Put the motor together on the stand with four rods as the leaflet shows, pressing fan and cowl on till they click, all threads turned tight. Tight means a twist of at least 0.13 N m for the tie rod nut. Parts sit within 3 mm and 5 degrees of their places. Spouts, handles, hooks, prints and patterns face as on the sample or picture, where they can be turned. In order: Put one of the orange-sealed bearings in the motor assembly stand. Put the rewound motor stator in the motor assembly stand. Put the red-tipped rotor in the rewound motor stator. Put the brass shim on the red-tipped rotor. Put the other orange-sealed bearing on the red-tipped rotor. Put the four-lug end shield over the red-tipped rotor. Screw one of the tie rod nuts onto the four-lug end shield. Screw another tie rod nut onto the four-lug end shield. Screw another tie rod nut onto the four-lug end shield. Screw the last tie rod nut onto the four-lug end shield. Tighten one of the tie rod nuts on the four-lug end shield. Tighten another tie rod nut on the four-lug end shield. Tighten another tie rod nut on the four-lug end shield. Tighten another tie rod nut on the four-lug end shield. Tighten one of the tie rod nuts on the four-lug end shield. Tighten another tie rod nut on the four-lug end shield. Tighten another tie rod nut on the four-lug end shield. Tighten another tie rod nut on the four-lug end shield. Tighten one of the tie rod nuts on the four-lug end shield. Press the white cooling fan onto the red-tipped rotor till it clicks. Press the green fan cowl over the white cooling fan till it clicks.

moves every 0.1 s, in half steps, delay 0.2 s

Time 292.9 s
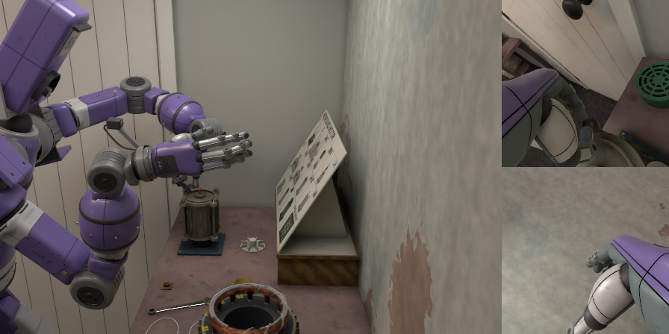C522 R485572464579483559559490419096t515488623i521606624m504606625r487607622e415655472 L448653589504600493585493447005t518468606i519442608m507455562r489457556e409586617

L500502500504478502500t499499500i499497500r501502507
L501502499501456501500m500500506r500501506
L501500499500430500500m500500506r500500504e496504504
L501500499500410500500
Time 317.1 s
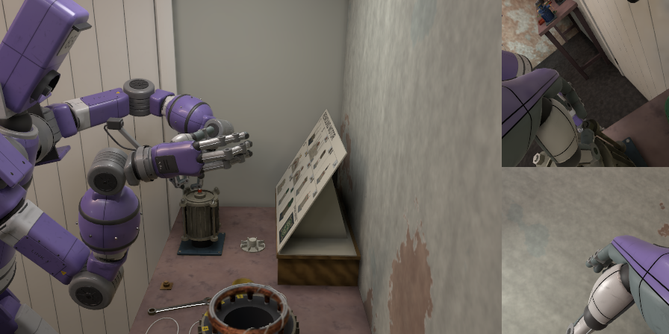C522 R485572464579483559559490420096t515488623i521606624m504606625r487607622e414655471 L448653589500600500600500503009t518471607i519437608m506456566r490458558e411587616

L503498500500392500500m500500504e438504548
L501500501500390500500m500500503r500500502
L503500503500392500500e418504550
L500500503499392499500
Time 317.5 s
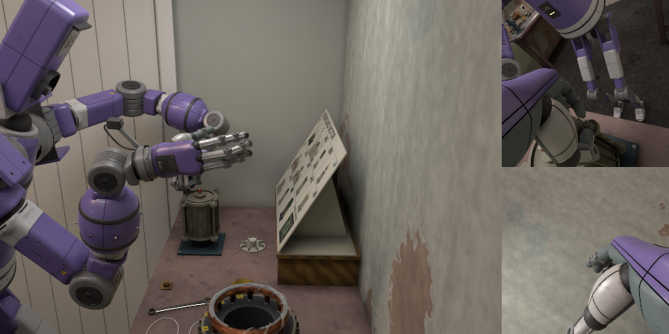C522 R485572464579482559559490420096t515488623i521606624m504606625r487607622e414655471 L449653589500600501567500574009t518470607i518436608m506456573r490460565e401589625

L500500503500390497500e406502543
L500500503500394497500
L500498500499400499500
L499500501500406500500
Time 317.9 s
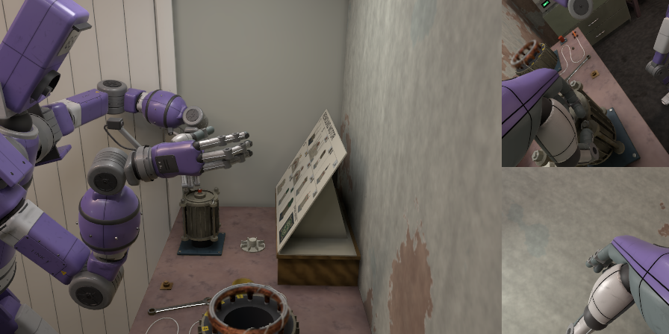C522 R485572464579482559559490420096t515488623i521606624m504606625r487607622e414655471 L449653590499600501491499600009t517470607i518436608m506456574r490460566e383590635

L499500501501414499500
L499500501499416499500
L500498500499416499500
L499500501500416500500
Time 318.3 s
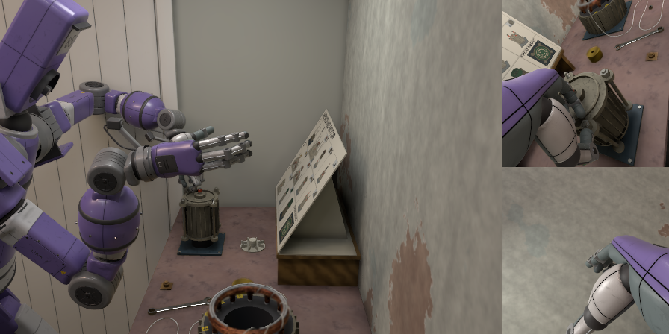C522 R485572464579482559559490420096t515488623i521606624m504606625r487607622e414655471 L449653590499600501429498571009t517470607i518436608m506456574r490460566e368592639

L499500501500416500500
L500500503500410500500
L501498501501402499500
L500498500501396499500
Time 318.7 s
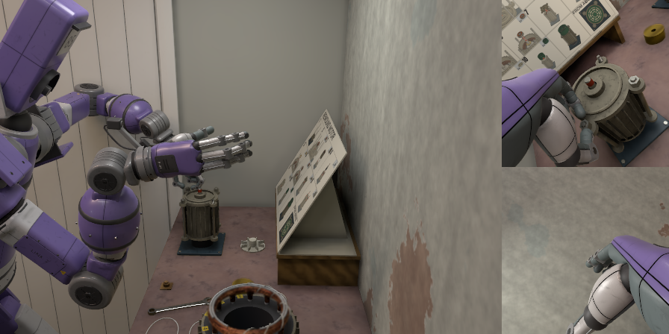C522 R485572464579482559559490420096t515488623i521606624m504606625r487607622e414655472 L449653591499600500401499517009t517470607i518436608m506456574r490460566e365594639

L500500500501392499500
L499502499500392500500
L497502500501388501500e610478451
L497500500501390501500
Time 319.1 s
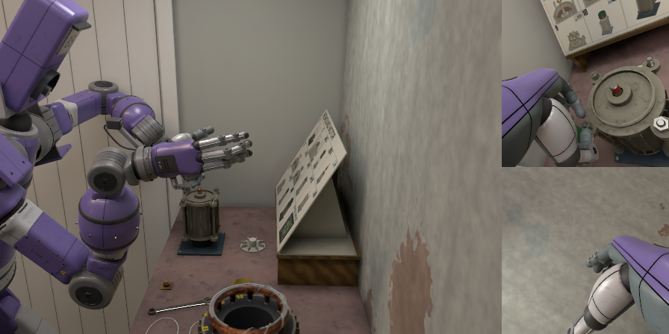C522 R485572464579483559558490419096t515488623i521606624m504606625r487607622e414655472 L448653591500600500416500445009t517470607i518436608m506456574r490460566e380591636

L499498499503390503500e588482441
L497500497501398504500e571468444
L497500497501418501500e551460452
L499500499501442501500
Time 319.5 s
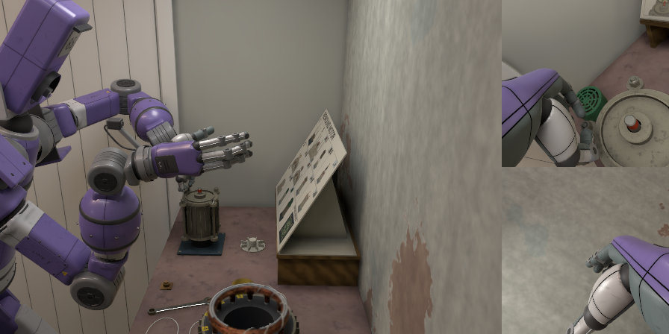C522 R485572464579483559558490419096t515488623i521606624m504606625r487607622e415655471 L448653591501600499482499402009t517470607i518436608m506456574r490460566e401588625

L500498500500472500500
hold
L500500500
hold
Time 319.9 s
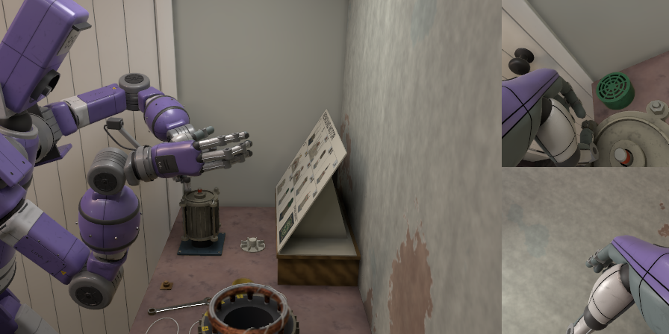C522 R485572464579482559559490419096t515488623i521606624m504606625r487607622e414655472 L448653590500600500526500403009t517470607i518436608m506456574r490460566e408583618

Lt500496500i500505500
L500502500t500495500
Li500506500
L500504500500502500500i500506500
L500504500t500503500i501506500
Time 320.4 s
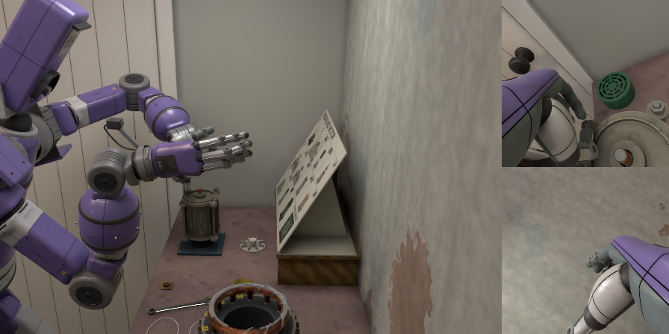C522 R485572464579482559559490420096t515488623i521606624m504606625r487607622e414655471 L448653590500600500526500403004t517467607i518439608m506456574r490460566e408583618

L500504500500502500500t500502499i500501499
L500504500500510500500t501498498i501503497m500500499r500500499
L500504500500530500500t501494497i501506496m500500497r500500497
L501500501500556500500t501493497i502507496e475492521
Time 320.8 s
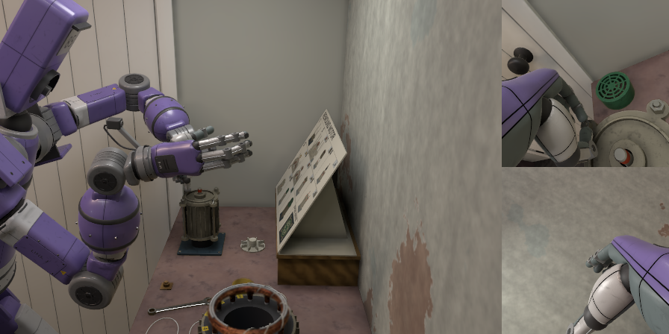C522 R485572464579482559559490420096t515488623i521606624m504606625r487607622e414655471 L448653590500600500525500403003t517468607i519443609m506456574r490460566e408584618

L501500501500582500500t500493497i501508496m500500497r500500497
L503500503500600500500i501509496m500500497r500500497e439494544
L504500502500608500500m500500497
L503502500500610500500m500500497r500500497
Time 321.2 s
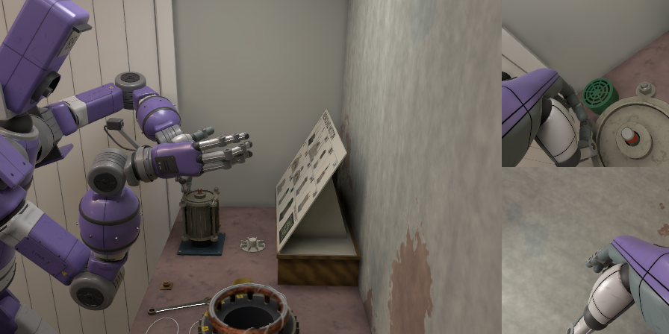C522 R485572464579483559559490420096t515488623i521606624m504606625r487607622e415655471 L448654591500600500487500401001t518466606i519443608m506456571r490460563e403583623

L503502500500610500500
L503500500500608500500m500500497r500499497
L501500499500606500500
L503502497500602500500m500500497r500499498
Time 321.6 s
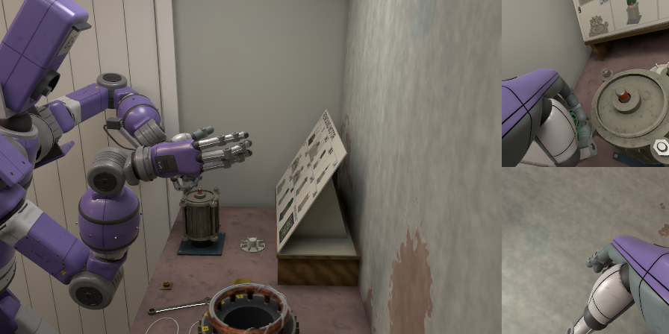C522 R485572464579482559559490420096t515488623i521606624m504606625r487607622e414655471 L448654591500600500419500441001t517466606i518443608m506456568r490459559e383586634

L502502496500594500500
L500502497499586501500
L500502497499582501500m500499498r500499499
L500502497500578500500
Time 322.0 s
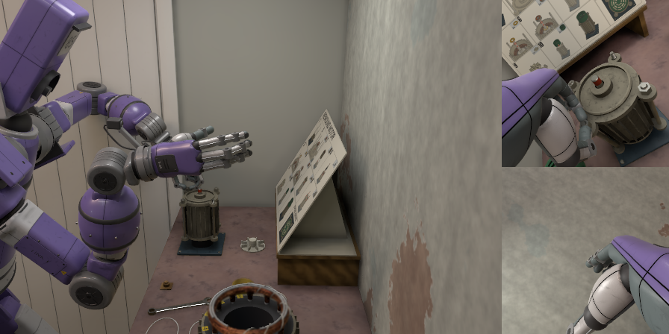C522 R485572464579482559559490420096t515488623i521606624m504606625r487607622e415655471 L449654591500600501401500512001t517466606i518443608m506456564r490458557e366593639

L500502497500580500500
L500502497501586501500
L500502497501592501500
L499502496500600500500
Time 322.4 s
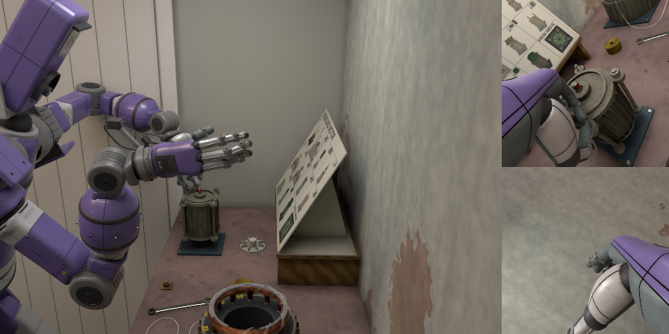C522 R485572464579483559559490420096t515488623i521606624m504606625r487607622e415655471 L449654590500600500425500566002t517466606i518443608m506455562r490457556e367593639

L499502496499604501500
L499502496500608503500
L497502497500608500500
L497502497500608500500
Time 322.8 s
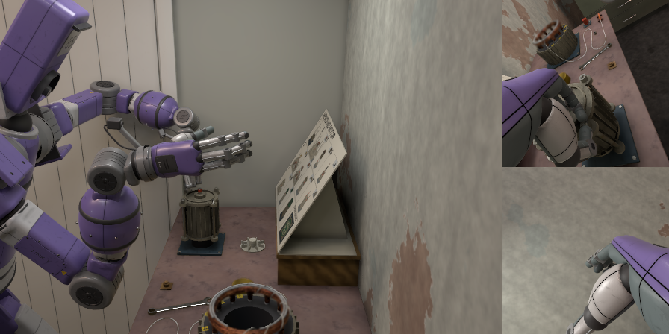C522 R485572464579483559558490419096t515488623i521606624m504606625r487607622e415655471 L449654590500600500487500599002t517466606i518443608m506455562r490457556e381591635

L497502497501610501500e583496448
L496502498503610500500e578484445
L496502498503610500500
L497502500503608500500e549490456
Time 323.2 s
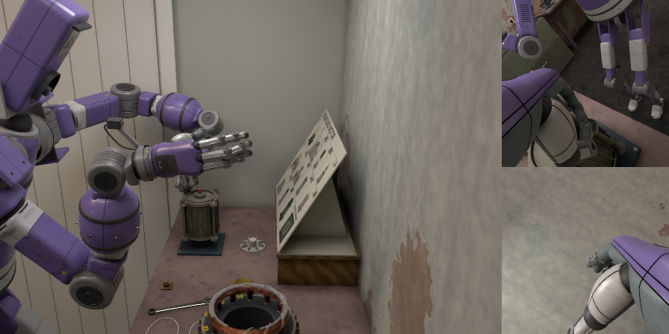C522 R485572464579483559558490419096t515488623i521606624m504606625r487607622e414655472 L449654589500600499562501578002t518466606i518443608m506455562r490457556e400591626

L496502501503610500500
L496500501503596500500
L499500501501576501500e516488482
L499500501501544501500
